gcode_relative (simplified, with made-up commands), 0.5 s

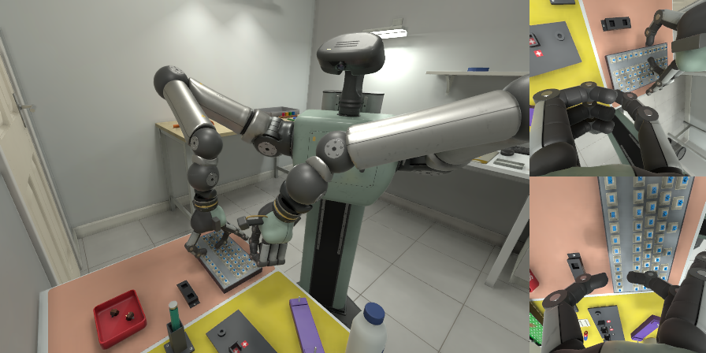R 379 -309 72, -1 1 -100, -85 52 1, 25, tips 0 -22 129, 23 103 129, 0 20 131, -23 103 129. L 410 -164 150, -11 -48 -87, -70 -58 41, 0, tips 0 -1 145, 23 -11 108, 0 -12 108, -23 -11 108. Base. Camera 846 9 540, -87 -30 -39, -34 94 2

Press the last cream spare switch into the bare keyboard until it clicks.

T1 G91 G1 X-38.4 Y-63.0 Z33.2
T2 G91 G1 X-0.3 Y-0.2 Z0.1
